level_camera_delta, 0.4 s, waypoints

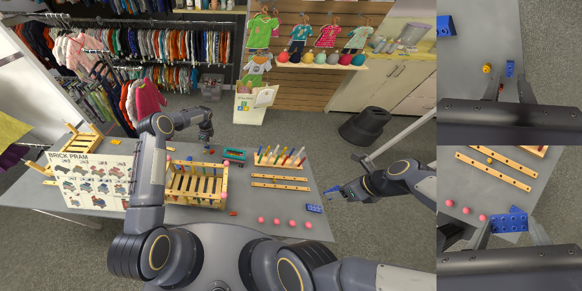R 432 533 213, -9 97 24, 92 -1 40, 63. L -71 713 599, 0 100 -1, 33 1 95, 28. Base. Camera 769, 0 78 63, 100 0 0

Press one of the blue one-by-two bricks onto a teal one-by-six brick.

R500500500500500500488 L500507501500500500500 B500500500
